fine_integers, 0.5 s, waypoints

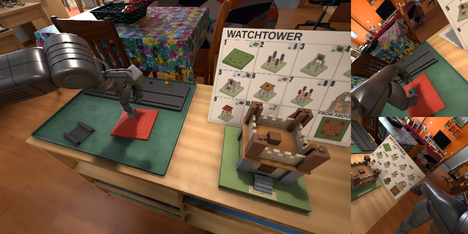R 429 -431 307, 0 0 -100, 98 22 0, 96, tips 15 -12 123, 21 106 124, 4 106 125, -13 107 122, -28 104 102. L 560 222 110, 1 1 -100, -100 4 -1, 39, tips 15 -19 124, 23 -74 126, 6 -74 125, -10 -40 66, -21 -39 59. Base. Camera 249 16 422, 65 16 -74, 17 -98 -6
42884,-43097,30705,-19610,-24537,-8,9600,1498,-1205,12306,2111,10565,12424,395,10633,12532,-1254,10668,12163,-2814,10436,10223,56026,22170,11008,-21746,22525,9,3932,1533,-1950,12437,2317,-7370,12553,603,-7394,12498,-1002,-4041,6578,-2104,-3923,5931,0,0,0

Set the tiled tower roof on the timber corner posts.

42885,-43166,30675,-19668,-24451,-30,9600,1492,-1201,12307,2113,10562,12425,394,10631,12533,-1256,10666,12164,-2815,10434,10224,56829,24568,9465,-21734,22487,4,3907,1545,-1958,12439,2314,-7377,12551,600,-7400,12494,-1008,-3958,6504,-2163,-3926,5884,8,-17,4
